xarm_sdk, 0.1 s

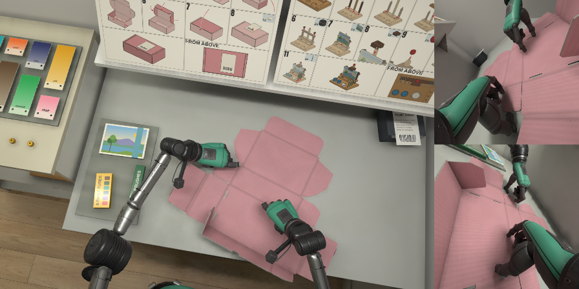R 558 -61 817, 0 0 -100, 59 80 0, 46, tips 13 5 125, 15 89 125, 6 44 73, -10 41 64, -21 39 58. L 654 150 803, 12 -18 -98, -32 92 -21, 29, tips 16 -17 107, 16 -78 107, 6 -44 75, -10 -40 66, -22 -39 60. Base. Camera 369 44 2018, 27 12 -95, 40 -92 0
right.set_servo_cartesian([558.4, -60.6, 817.0, 179.9, 0.2, 143.5])
right.set_gripper_position(408)
right.move_thumb(13.1, 5.0, 124.6)
right.move_index(15.0, 88.7, 125.5)
right.move_middle(6.0, 43.6, 73.0)
right.move_ring(-9.6, 40.5, 64.4)
right.move_little(-20.9, 39.1, 58.0)
left.set_servo_cartesian([653.7, 150.1, 802.5, -167.8, 3.2, -160.3])
left.set_gripper_position(253)
left.move_thumb(16.2, -16.9, 106.7)
left.move_index(16.1, -77.5, 107.4)
left.move_middle(6.4, -43.6, 74.5)
left.move_ring(-10.0, -40.3, 66.3)
left.move_little(-21.6, -39.3, 60.0)
base.move(0.0, 0.0, 0.0)

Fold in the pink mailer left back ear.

right.set_servo_cartesian([557.0, -62.3, 802.7, 180.0, -0.2, 143.6])
right.set_gripper_position(422)
right.move_thumb(15.3, 4.7, 124.2)
right.move_index(15.3, 89.7, 125.5)
right.move_middle(6.0, 43.6, 72.3)
right.move_ring(-9.6, 40.5, 64.5)
right.move_little(-21.4, 39.1, 57.3)
left.set_servo_cartesian([655.1, 149.6, 797.2, -168.0, 3.0, -160.3])
left.set_gripper_position(258)
left.move_thumb(16.4, -16.3, 106.9)
left.move_index(16.1, -77.4, 107.3)
left.move_middle(6.4, -43.7, 74.6)
left.move_ring(-10.0, -40.4, 66.4)
left.move_little(-21.4, -39.3, 60.1)
base.move(0.0, -0.1, 0.0)
